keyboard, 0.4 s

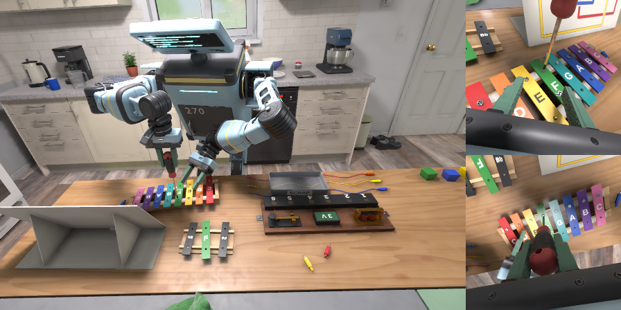R -239 430 653, -1 100 2, -100 -1 3, 32. L -201 565 706, -53 54 -65, -77 0 63, 60. Base. Camera 637, -3 53 85, 100 5 0

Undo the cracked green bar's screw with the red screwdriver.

R> a3 w1 e47 l1 x32
